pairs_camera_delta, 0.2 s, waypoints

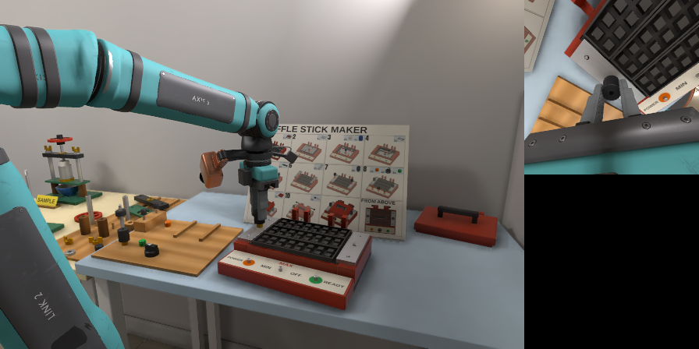R -8 93 791, 2 97 24, 48 20 -85, 24. Camera 368, -2 -97 -24

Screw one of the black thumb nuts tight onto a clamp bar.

position x=-1 y=+0 z=+1 rotation rx=+0.4 ry=+21.4 rz=+5.3 grip=-6
